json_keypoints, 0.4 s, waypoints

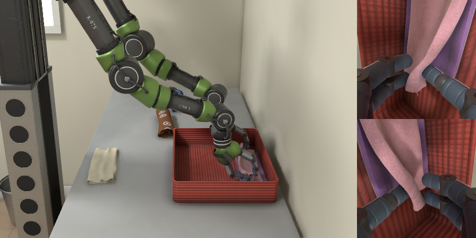R 654 -124 851, 71 -1 -71, 71 -1 71, 13, tips 0 -16 145, 12 15 146, -12 15 146. L 655 89 850, 70 -1 -71, -71 1 -70, 11, tips 0 15 145, 12 -13 146, -12 -13 147. Base. Camera 413 -1471 1587, 0 93 -37, 100 0 0
{"right": {"points": [569.4, -122.3, 935.7, 642.2, -123.3, 838.9, 665.8, -123.8, 862.4], "thumb": [0.0, -15.7, 145.0], "index": [11.5, 14.7, 146.3], "middle": [-11.5, 14.7, 146.3]}, "left": {"points": [570.3, 91.2, 934.6, 643.9, 89.6, 838.5, 665.9, 89.3, 860.5], "thumb": [0.0, 14.9, 145.2], "index": [11.5, -13.1, 146.4], "middle": [-11.5, -13.5, 146.5]}, "base": [0.0, 0.0, 0.000]}

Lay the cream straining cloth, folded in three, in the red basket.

{"right": {"points": [570.3, -135.4, 940.4, 637.1, -136.3, 837.9, 671.2, -137.0, 871.2], "thumb": [0.0, -22.5, 145.4], "index": [11.5, 20.8, 146.3], "middle": [-11.5, 20.9, 146.5]}, "left": {"points": [571.8, 104.6, 939.1, 639.3, 103.1, 837.3, 671.8, 102.5, 869.0], "thumb": [0.0, 22.1, 145.4], "index": [11.5, -20.4, 146.3], "middle": [-11.5, -20.5, 146.7]}, "base": [0.1, 0.0, 0.000]}
